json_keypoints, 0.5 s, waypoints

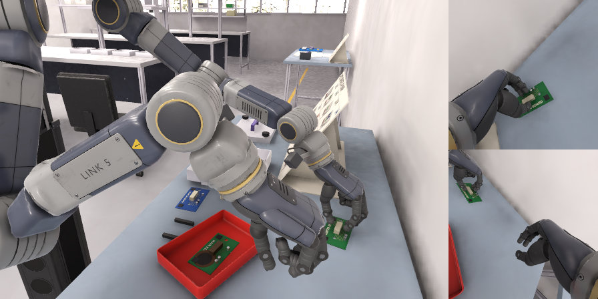R 480 -340 151, 0 0 -100, 100 0 0, 16, tips 15 32 125, 24 62 125, 6 62 125, -10 40 66, -22 39 59. L 645 -83 27, 5 -2 -100, -89 46 -6, 21, tips 15 -29 124, 23 -65 126, 6 -65 125, -10 -40 66, -22 -39 60. Base. Camera 422 -640 447, -6 91 -42, 100 7 1
{"right": {"points": [480.0, -340.2, 271.3, 462.2, -339.8, 151.3, 497.7, -339.9, 151.3], "thumb": [15.2, 31.5, 124.8], "index": [24.1, 61.9, 125.4], "middle": [5.8, 62.3, 124.7], "ring": [-10.1, 39.8, 65.6], "little": [-21.5, 39.2, 59.1]}, "left": {"points": [639.3, -80.3, 146.5, 627.3, -73.6, 25.6, 663.5, -92.2, 27.8], "thumb": [15.4, -29.1, 124.4], "index": [23.4, -64.8, 125.9], "middle": [6.4, -64.8, 125.4], "ring": [-9.8, -40.5, 65.8], "little": [-21.5, -39.2, 60.0]}, "base": [0.0, 0.0, 0.000]}

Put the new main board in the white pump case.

{"right": {"points": [479.4, -339.6, 271.1, 462.4, -339.6, 151.1, 497.0, -339.7, 151.2], "thumb": [14.4, 32.2, 123.9], "index": [24.0, 61.3, 125.4], "middle": [5.7, 61.4, 124.7], "little": [-21.4, 39.1, 58.6]}, "left": {"points": [639.7, -80.2, 136.9, 636.3, -78.5, 16.5, 654.0, -87.8, 17.5], "thumb": [15.4, -32.5, 124.3], "index": [23.6, -57.5, 125.5], "middle": [6.4, -54.9, 125.4], "ring": [-9.9, -39.9, 65.7], "little": [-21.2, -39.2, 60.3]}, "base": [0.6, -0.7, 0.000]}
